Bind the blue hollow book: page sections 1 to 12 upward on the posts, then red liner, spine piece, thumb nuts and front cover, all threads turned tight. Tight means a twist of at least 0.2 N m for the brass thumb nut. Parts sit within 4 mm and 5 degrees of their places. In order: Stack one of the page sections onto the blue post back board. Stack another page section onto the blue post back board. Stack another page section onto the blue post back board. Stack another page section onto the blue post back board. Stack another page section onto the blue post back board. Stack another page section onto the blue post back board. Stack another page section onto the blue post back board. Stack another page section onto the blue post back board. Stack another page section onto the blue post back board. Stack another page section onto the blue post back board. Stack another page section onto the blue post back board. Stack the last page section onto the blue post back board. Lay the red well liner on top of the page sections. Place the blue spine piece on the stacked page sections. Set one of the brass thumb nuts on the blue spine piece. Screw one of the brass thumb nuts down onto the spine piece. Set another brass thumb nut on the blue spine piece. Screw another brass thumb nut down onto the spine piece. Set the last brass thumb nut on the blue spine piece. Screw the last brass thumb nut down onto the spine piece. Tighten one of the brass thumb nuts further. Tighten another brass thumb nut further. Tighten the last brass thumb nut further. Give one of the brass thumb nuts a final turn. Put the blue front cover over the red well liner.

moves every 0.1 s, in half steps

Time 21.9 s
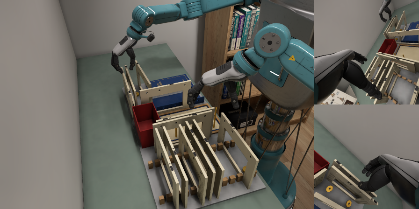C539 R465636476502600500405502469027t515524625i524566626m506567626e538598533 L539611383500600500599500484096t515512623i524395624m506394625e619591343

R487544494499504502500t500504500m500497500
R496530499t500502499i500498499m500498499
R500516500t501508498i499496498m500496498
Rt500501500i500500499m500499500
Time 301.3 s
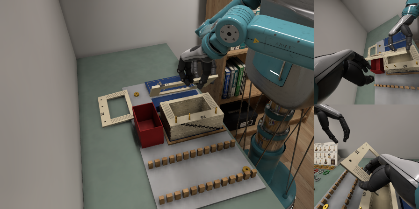C539 R543629437512568428402498481029t514526624i524570626m506570625e559629544 L528604398500600500578500437020t515471624i524436626m507436625e607565348

R517506520537496509500e463470478 L529516467500464500500
R515508519535496509500e466474473 L529518467500464500500
R515508519535496509500e474476469 L527516466500462500500
R517508520536498511500 L527516466500462500500
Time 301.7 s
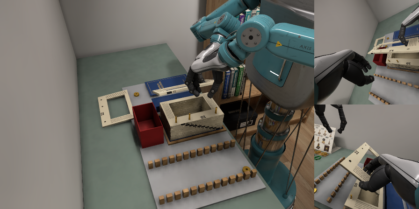C539 R546632442509586449403497478029t514526624i524570626m506570625e553624538 L534607391500600500592500460020t515471624i524436626m507436625e616565343

R515508519536498511500 L527516466500464500500
R515508519534498510500 L526516468500466500500
R515510519535496509500 L520512475501472498500
R518510518536496511500t502517496 L513508483501482498500
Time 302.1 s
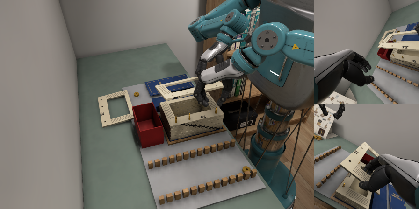C539 R550634447503596473403496475029t513526624i524569626m506570625e549620530 L539610384500600500598500482020t515471624i524436626m507436625e623566341

R516512517534498510500e483472459 L509504492500492500500
R514514515531498509500e478462468 L503502497
R509522511523498507500e479462481
R506534508513500504500e487480494
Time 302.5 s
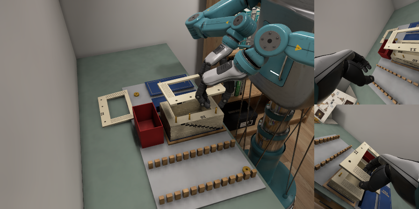C539 R552639451497600493404495473029t513526624i524569626m506570625e545613524 L539611384500600500599500484020t515471624i524436626m507436625e625566340

R503546505506500502500e501502504 L500500500
R501554502e509516513
R500554500
R500548500500500500500
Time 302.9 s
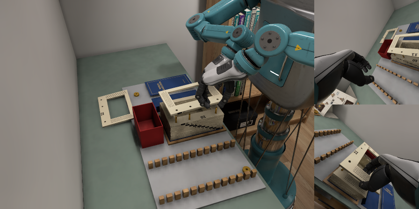C539 R552650451497600494404496472029t513526624i524569626m506570625e546615526 L539611384500600500599500484020t515471624i524436626m507436625e625566340

R500534500
R500520500
R500508500
R500502500t503517495i499489497m500491496
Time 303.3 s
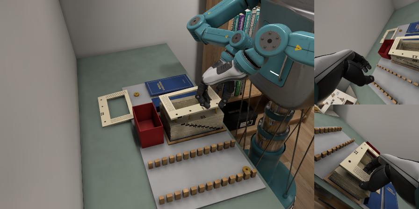C539 R552654451497600495404496473029t513526624i524569626m506570625e547617527 L539611384500600500599500484020t515471624i524436626m507436625e625566340

hold
hold
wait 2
R500500500499500502500
R501500498499502502500
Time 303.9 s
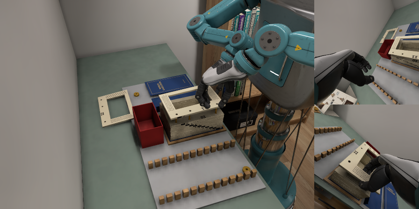C539 R552654451497600494404495473029t514526624i524569625m507570625e547617527 L539611384500600500599500484020t515471624i524436626m507436625e625566340

R502500499499504502500
R503500497501504502500
hold
R502500499t503517496m499492497
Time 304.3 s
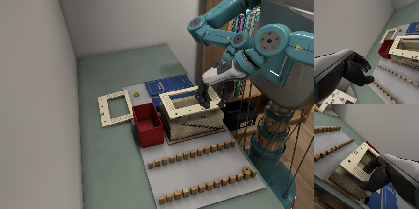C539 R553654451496600495403495475029t514526624i524569625m507570625e548618525 L539611384500600500599500484020t515471624i524436626m507436625e625566340

hold
hold
hold
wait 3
R500500500498500499500
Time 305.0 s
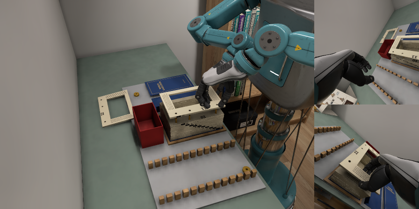C539 R553654451496600495403495475029t515525624i524569625m506569625e548618525 L539611384500600500599500484020t515471624i524436626m507436625e625566340

R498500501
R498500501498498499500
R500502500498498499500
R500504500
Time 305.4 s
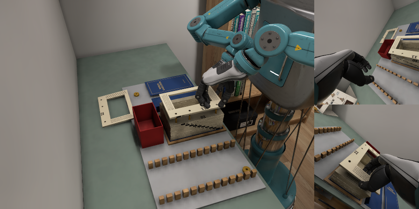C539 R553654451497600494404495474029t515525624i524569625m506569625e548618526 L539611384500600500599500484020t515471624i524436626m507436625e625566340

R500510500
R500514500
R500516500
R500514500
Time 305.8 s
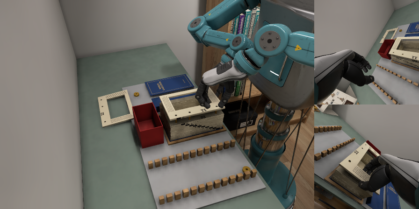C539 R553657451497600494404495474029t515525624i524569625m506569625e549619527 L539611384500600500599500484020t515471624i524436626m507436625e625566340

R500508500
R500504500
hold
hold
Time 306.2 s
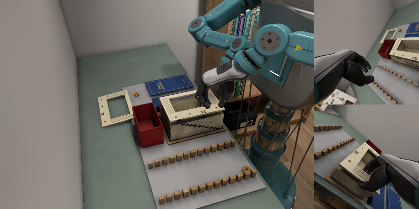C539 R553659451497600494404495474029t515525624i524569625m506569625e549620527 L539611384500600500599500484020t515471624i524436626m507436625e625566340

hold
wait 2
R500508500
R500516500t502513497i498492498m500494498
R500518500t501504499i499497499m500498499
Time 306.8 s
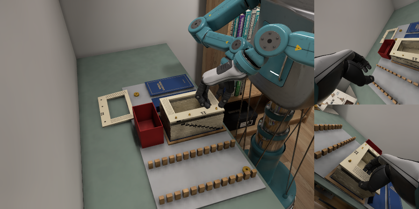C539 R553660451497600494404495474029t515525624i524569625m506569625e549621528 L539611384500600500599500484020t515471624i524436626m507436625e625566340

R499516502t500499500i500501500m500501500
R499510502t500499500i501501500m500501500e499498504
Rt500498500i501502500m500502500
Rt500498500i500502500m500502500
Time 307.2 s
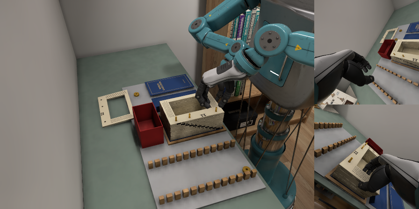C539 R553663451497600494404495474033t515523624i524571625m507571625e550621528 L539611384500600500599500484020t515471624i524436626m507436625e625566340

Rt500494500i500506500m500506500
Rm500505500
R500498500
R501490498i499501500
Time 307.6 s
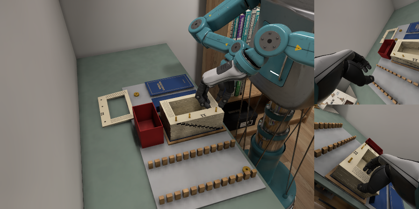C539 R553663451496600494404495474043t515518624i524576626m507576625e549621528 L539611384500600500599500484020t515471624i524436626m507436625e625566340

R501476498
R500452500
R499430502
R500410500e479464479
